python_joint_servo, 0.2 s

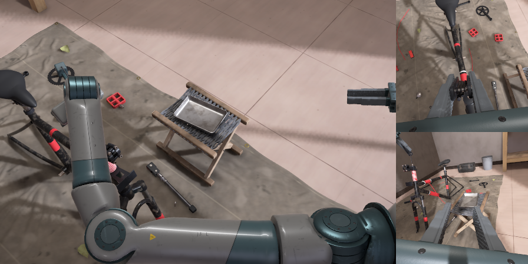R joints 25 23 -13 101 -94 66 -28, 649 -87 586, 33 91 -26, 85 -41 -33, 45. L joints 65 87 -51 81 71 -74 35, 560 812 714, 44 31 -84, 64 -76 6, 28. Torso joints 342. Camera -166 537 1596, 58 -7 -81, -11 -99 1
right.servo_j([0.439, 0.404, -0.226, 1.761, -1.643, 1.159, -0.491])
right.gripper.move(0.045)
left.servo_j([1.128, 1.511, -0.897, 1.414, 1.238, -1.294, 0.611])
left.gripper.move(0.028)
torso.move(0.342)

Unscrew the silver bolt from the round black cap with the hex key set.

right.servo_j([0.439, 0.404, -0.226, 1.761, -1.644, 1.159, -0.491])
left.servo_j([1.080, 1.575, -0.907, 1.279, 1.628, -1.105, 0.109])
left.gripper.move(0.000)
